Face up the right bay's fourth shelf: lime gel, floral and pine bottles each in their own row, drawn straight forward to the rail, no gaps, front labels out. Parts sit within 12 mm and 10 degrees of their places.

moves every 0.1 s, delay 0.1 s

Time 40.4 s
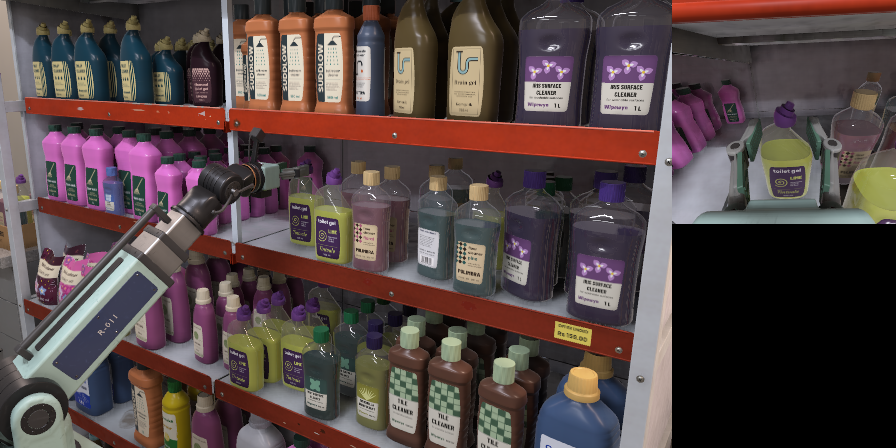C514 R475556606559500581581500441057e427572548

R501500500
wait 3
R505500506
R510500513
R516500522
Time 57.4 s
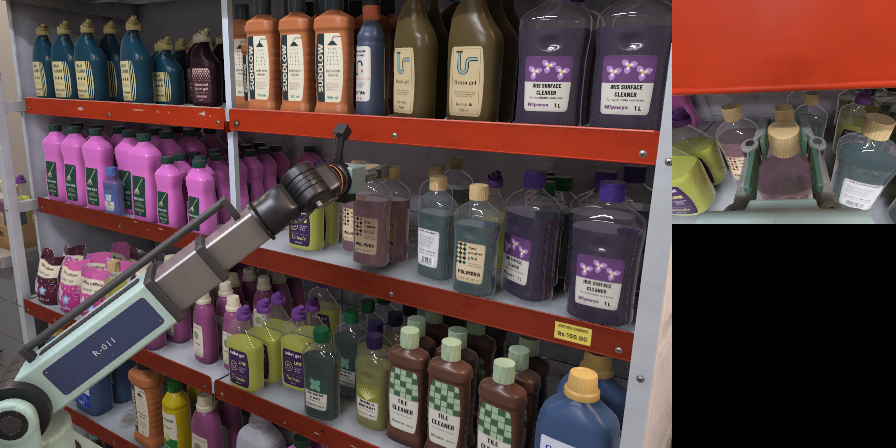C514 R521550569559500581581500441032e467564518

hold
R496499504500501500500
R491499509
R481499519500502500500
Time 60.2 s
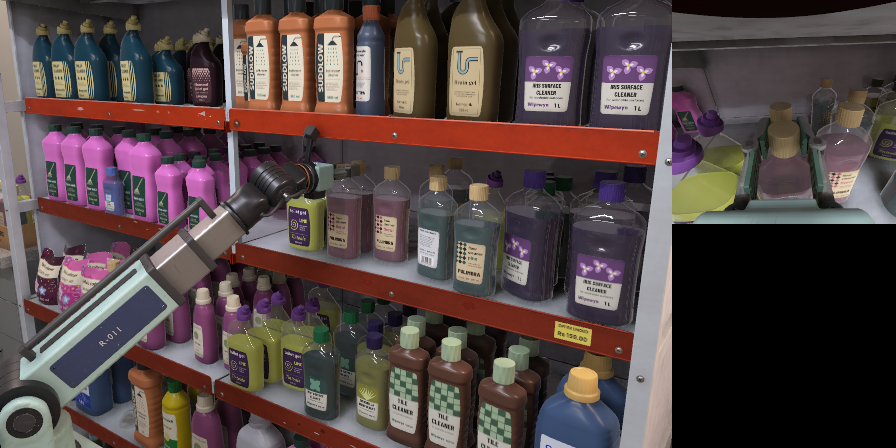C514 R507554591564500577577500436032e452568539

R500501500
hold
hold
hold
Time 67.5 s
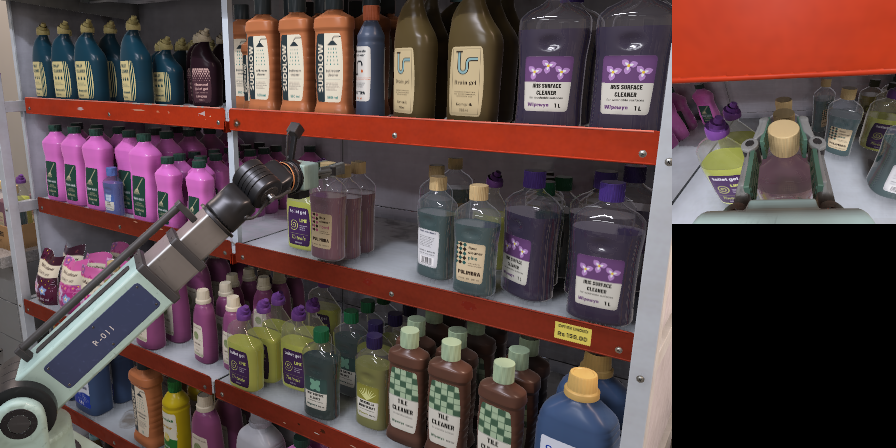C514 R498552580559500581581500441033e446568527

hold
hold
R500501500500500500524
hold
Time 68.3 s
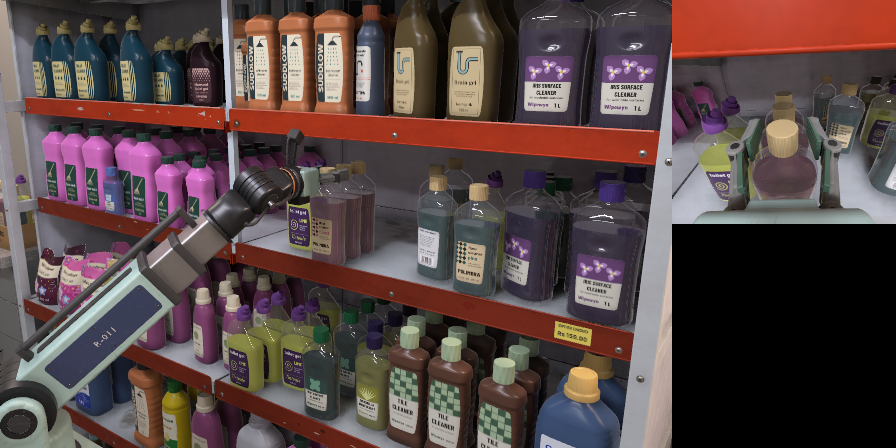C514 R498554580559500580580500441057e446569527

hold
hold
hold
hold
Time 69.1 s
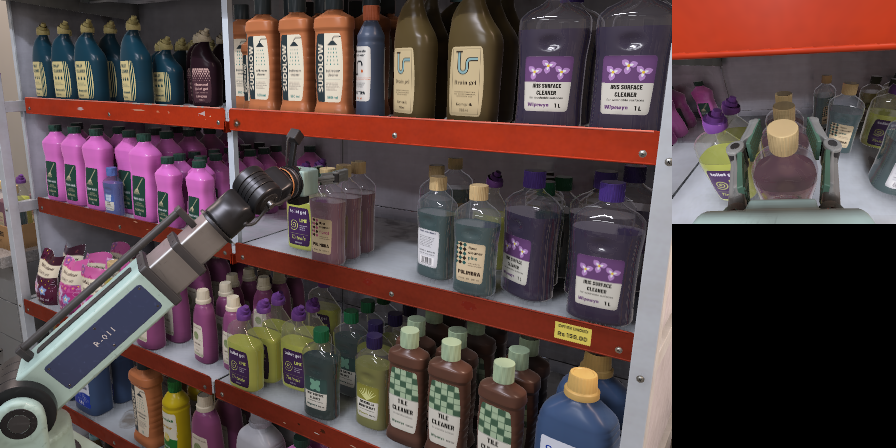C514 R497554579559500580580500441057e444569526

R483500466500502500500
R490500462500503500500
R502500464500504500500
R519500471500505500500
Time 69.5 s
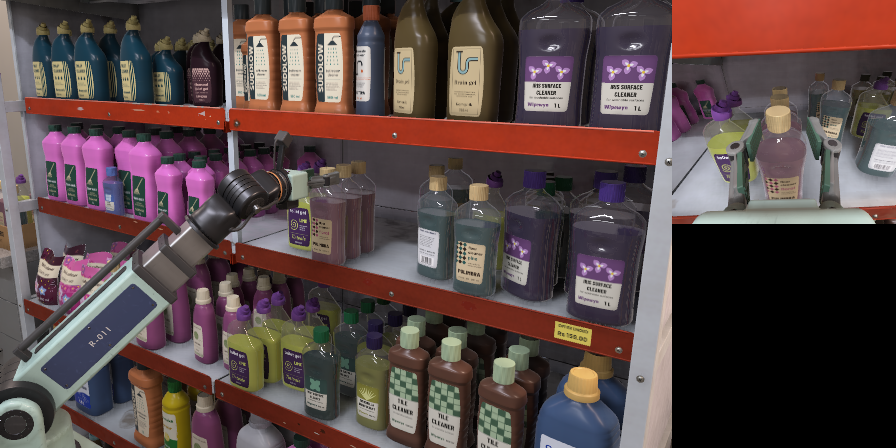C514 R493554567562500579579500438057e439570516

R533500479500506500500
R548500492500508500500
R558500505500509500500
R565501519500509500500
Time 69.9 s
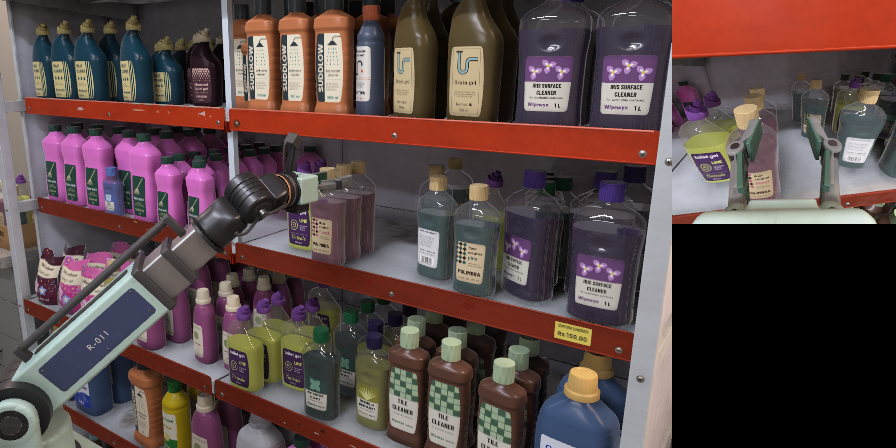C514 R505554561567500574574500433057e449569516

R568500529500510500500
R568500535500510500500
R566500539500510500500
R559501537500509500500
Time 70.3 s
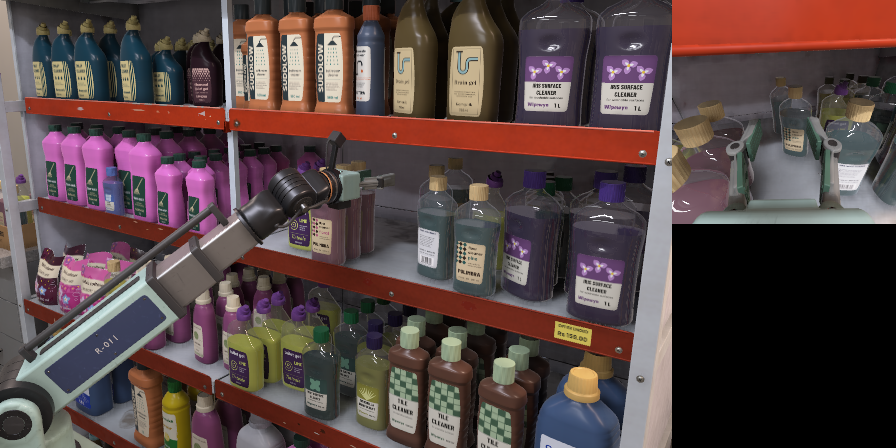C514 R528554571575500566566500425057e468568529

R551500533500507500500
R537500525500505500500
R525500517500504500500
R513501509
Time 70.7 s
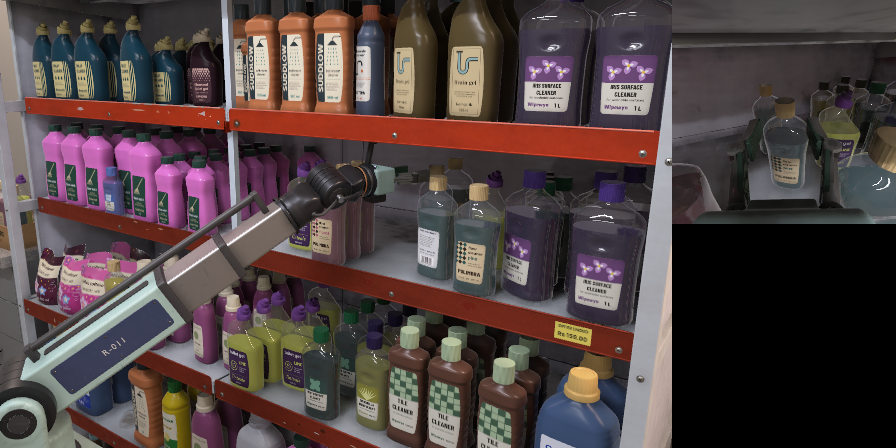C514 R545554582580500560560500420057e480567541

hold
hold
hold
R506499505
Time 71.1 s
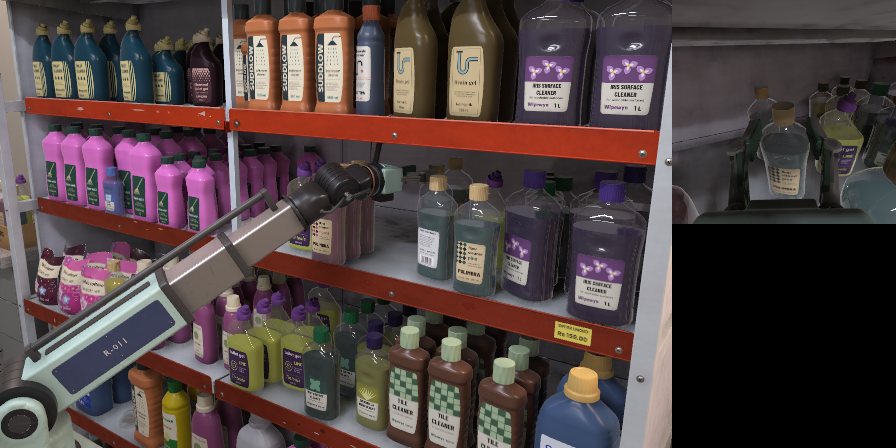C514 R547554583581500558558500419057e481567542

R513499510
R522499517
R527500519
R525500518
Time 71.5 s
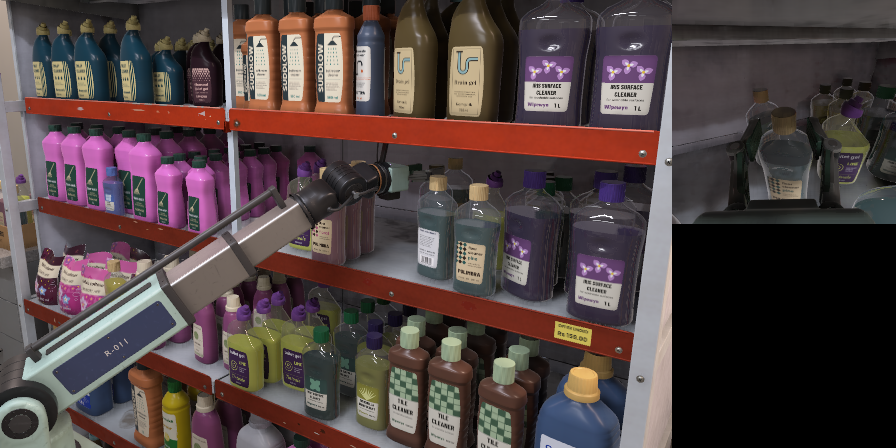C514 R553554588581500558558500419057e487566546

R520501514
R511500508
hold
hold
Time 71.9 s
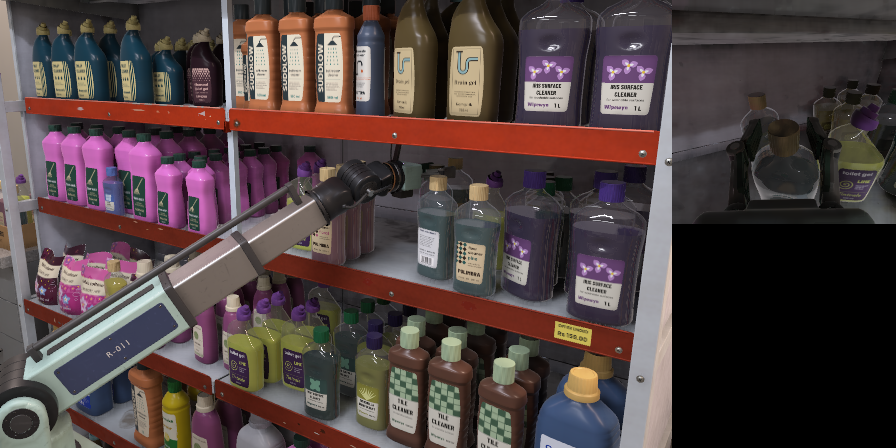C514 R559554591581500558558500419057e492566550

R500500500500500500460
R500500500500500500460
R500500500500500500460
hold
R500500500500500500460
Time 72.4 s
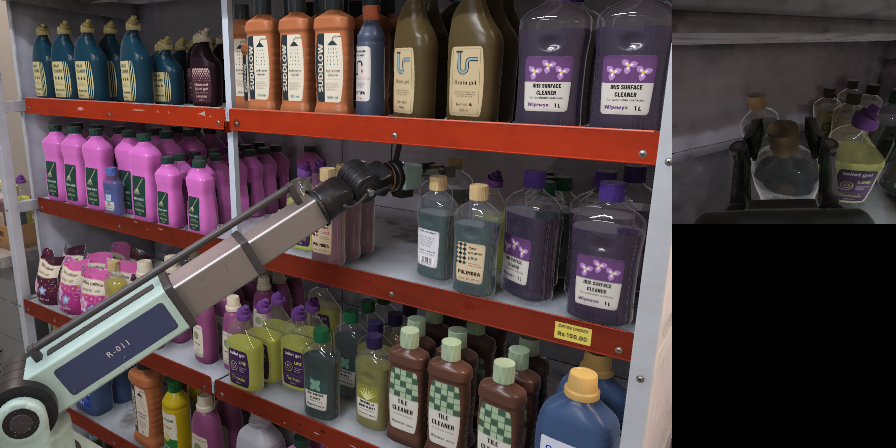C514 R558554591581500558558500419033e492566550

R500500500500500500490
R500499500500500500490
R500493500500500500490
R500487500
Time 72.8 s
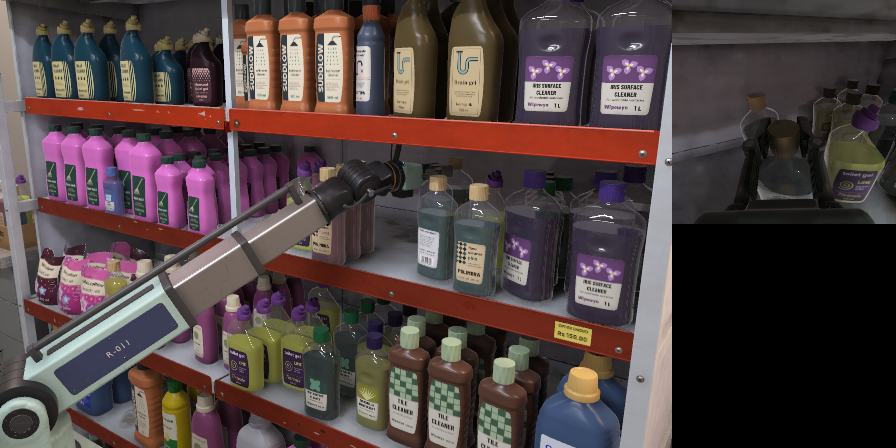C514 R558554591581500558558500419032e492566550

R500485499
R499490499
R500495500
hold
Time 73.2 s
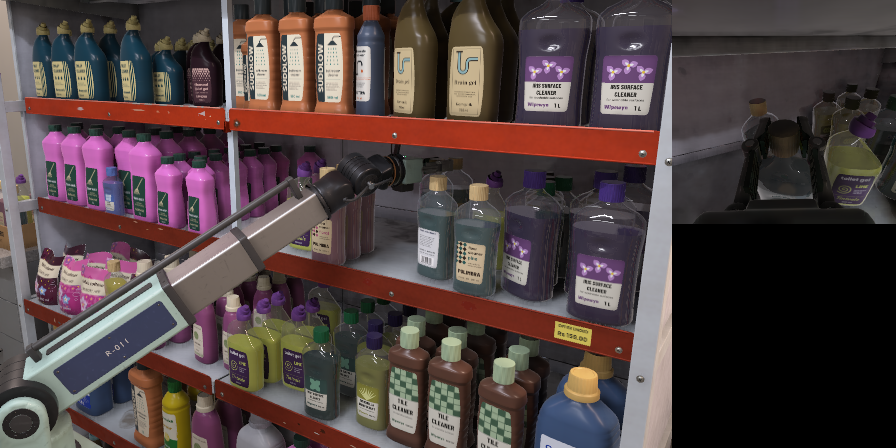C514 R559551591581500558558500419032e492562550

hold
hold
hold
R497499501500497500500
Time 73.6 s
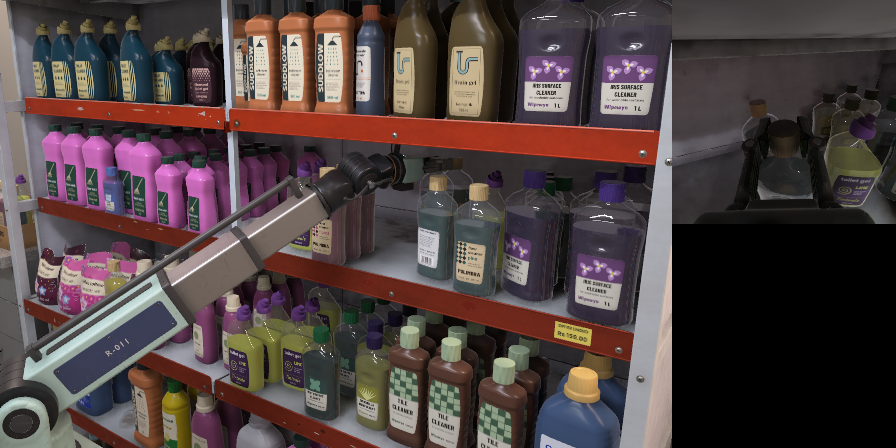C514 R559550591581500558558500419032e492562550

R493499503500493500500
R487500506500486500500
R481499509500480500500
R476499512500477500500
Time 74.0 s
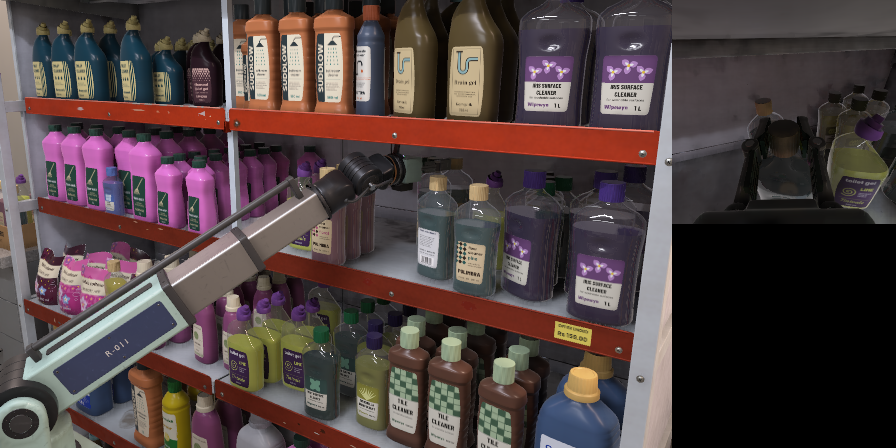C514 R556551593575500566566500425032e493562546

R474498514500476499500
R476498513500478499500
R480498510500481499500
R485501507500486500500
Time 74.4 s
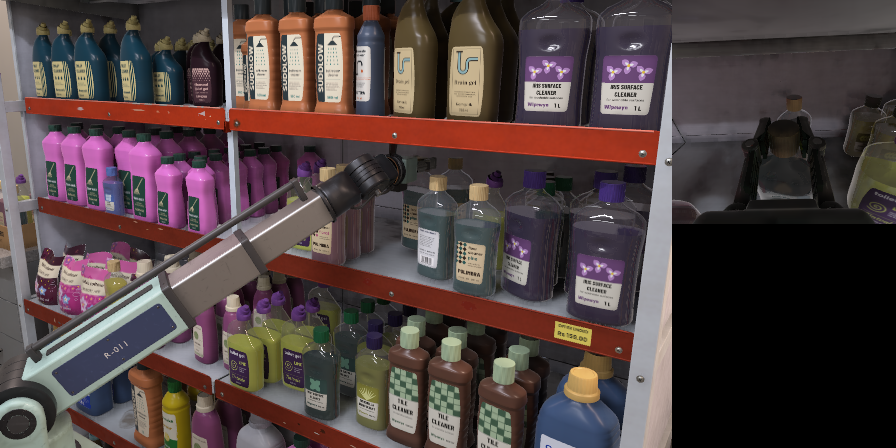C514 R548551597555500584584500445032e496562542

R490504505500491500500
R495509502
R498511501
R499508500
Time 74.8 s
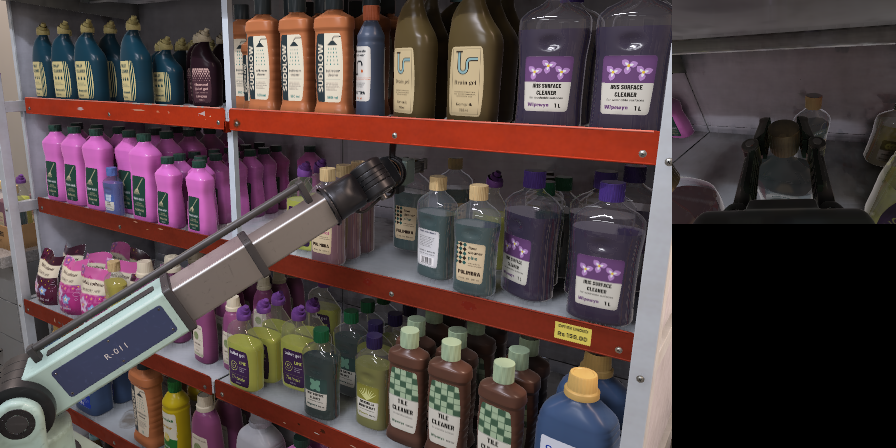C514 R544553599546500589589500454032e497565541

hold
hold
hold
R500501500500500500525
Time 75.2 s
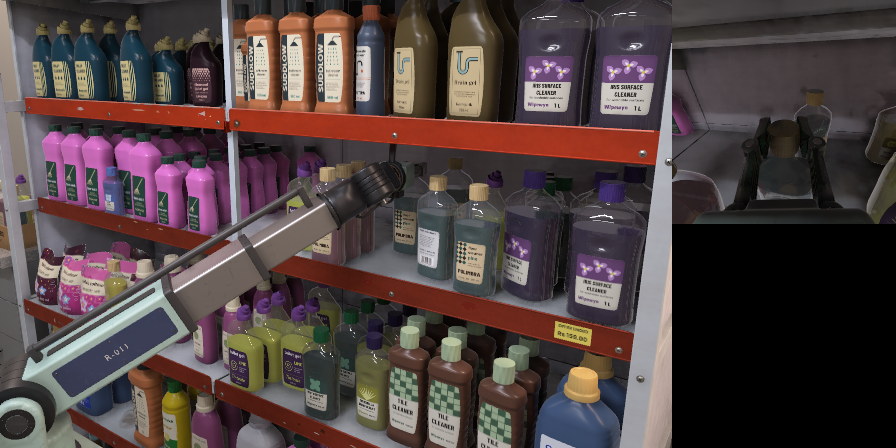C514 R544554599546500589589500454032e497566541

hold
hold
hold
hold
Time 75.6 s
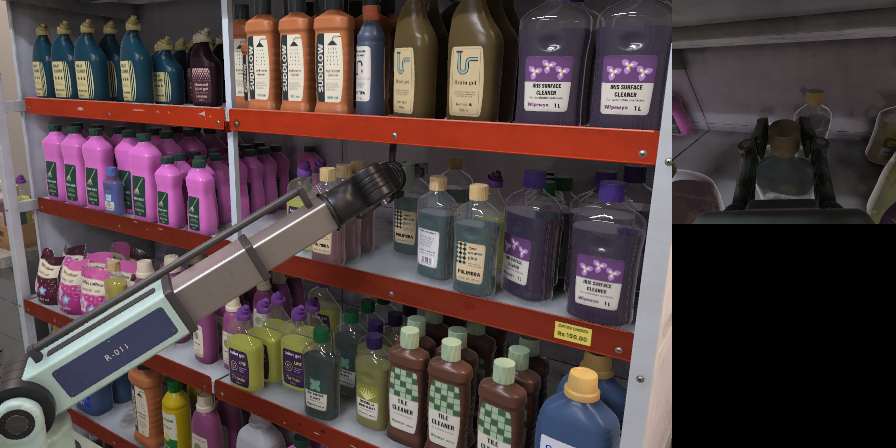C514 R544554599545500589589500455056e497566541

hold
hold
R500499500
hold
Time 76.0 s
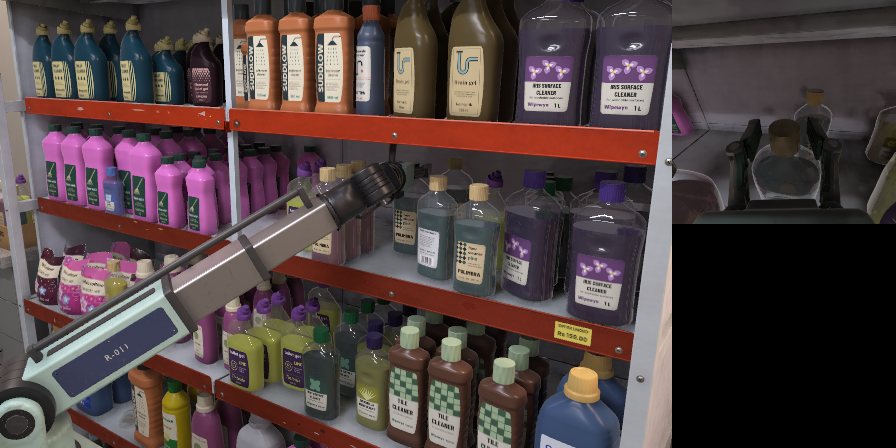C514 R544554599546500589589500454057e497566541

hold
R498500496
R495501490
R489501476500501500500
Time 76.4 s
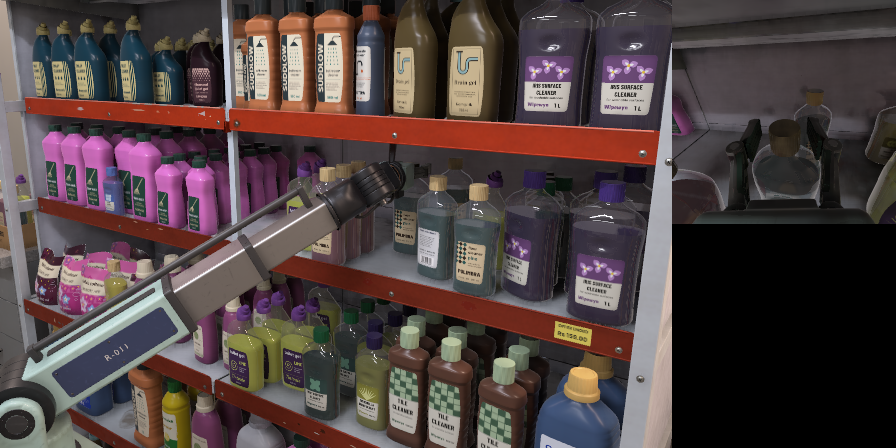C514 R544554598546500589589500454058e497566540

R482500459500502500500
R476499442500503500500
R474499429500503500500
R479500422500504500500
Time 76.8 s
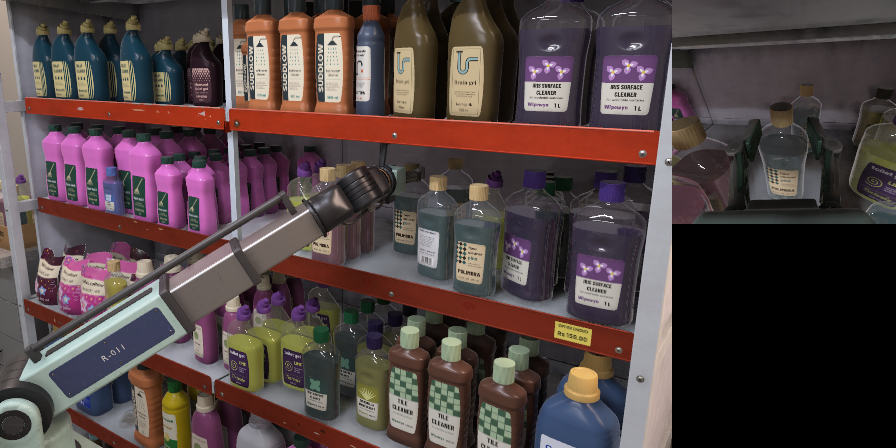C514 R537554580548500588588500452057e488567525

R486500419500504500500
R499500419500505500500
R514500421500505500500
R530500424500505500500
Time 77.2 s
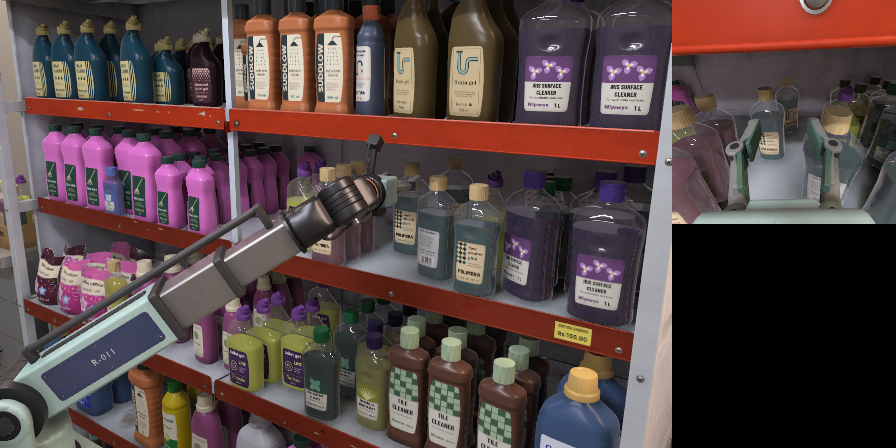C514 R535554552553500585585500447057e483567502

R543500428500505500500
R551500436500504500500
R553500447500504500500
R547500461
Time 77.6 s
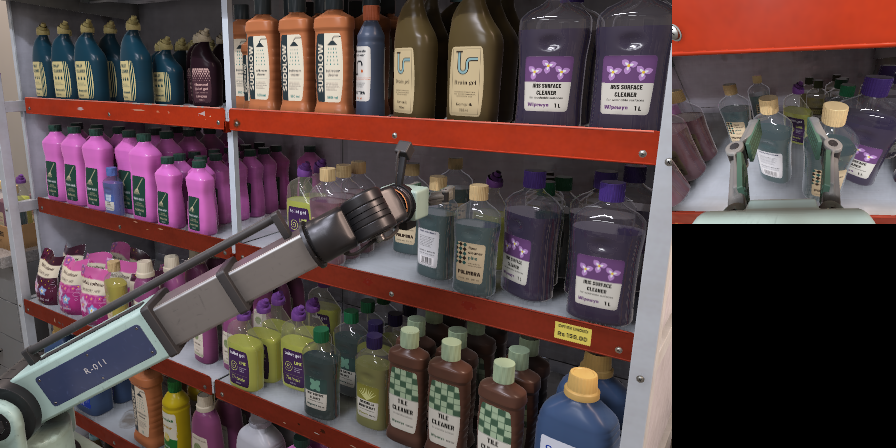C514 R551554529557500582582500443057e496566484

R535500475
R522500486
R510499494500501500500
hold
